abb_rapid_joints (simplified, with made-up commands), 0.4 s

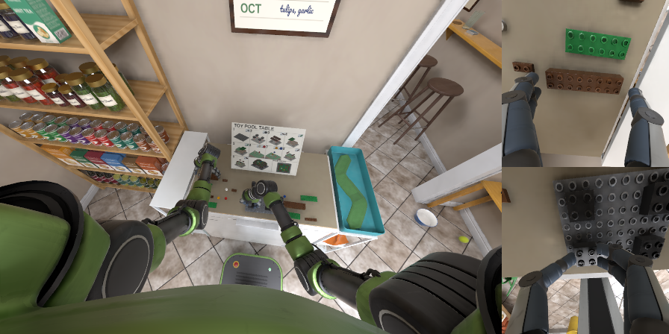R joints -30 4 84 37 -70 111, 428 51 47, 0 -1 -100, 3 -100 1, 25, tips 0 -20 144, 12 22 146, -12 22 146. L joints 6 21 62 -40 -82 -89, 584 343 57, 0 0 -100, -3 100 0, 126, tips 0 75 146, 12 -75 146, -12 -74 146. Torso joints 804. Base. Camera 103 10 946, 53 7 -84, 13 -99 0
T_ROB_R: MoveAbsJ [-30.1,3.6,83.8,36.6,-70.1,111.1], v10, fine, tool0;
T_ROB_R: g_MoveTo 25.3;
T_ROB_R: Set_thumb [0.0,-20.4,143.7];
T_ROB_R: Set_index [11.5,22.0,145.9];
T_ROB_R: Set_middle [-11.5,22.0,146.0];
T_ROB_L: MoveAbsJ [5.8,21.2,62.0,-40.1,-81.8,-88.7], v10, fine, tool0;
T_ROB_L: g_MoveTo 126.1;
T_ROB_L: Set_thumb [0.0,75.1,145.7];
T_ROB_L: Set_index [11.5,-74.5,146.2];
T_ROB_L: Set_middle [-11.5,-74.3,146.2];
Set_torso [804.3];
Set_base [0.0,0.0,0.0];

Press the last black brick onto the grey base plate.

T_ROB_R: MoveAbsJ [-30.0,3.6,83.1,36.9,-69.6,110.5], v10, fine, tool0;
T_ROB_R: g_MoveTo 10.8;
T_ROB_R: Set_thumb [0.0,2.7,133.4];
T_ROB_R: Set_index [11.5,1.6,138.2];
T_ROB_R: Set_middle [-11.5,1.5,138.2];
T_ROB_L: g_MoveTo 125.8;
T_ROB_L: Set_thumb [0.0,75.1,144.9];
T_ROB_L: Set_index [11.5,-74.4,146.2];
Set_base [-0.1,-0.1,0.0];
